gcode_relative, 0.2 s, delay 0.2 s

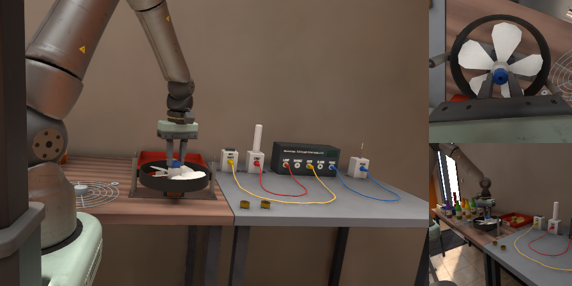R 406 -255 902, 0 0 -100, -36 93 0, 27. Base. Camera -460 -207 1130, 97 -18 -18, -17 -98 9

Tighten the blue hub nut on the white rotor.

G91 G1 X0.2 Y-0.6 Z0.0 A0.0 B-0.1 C-12.2 S0.0
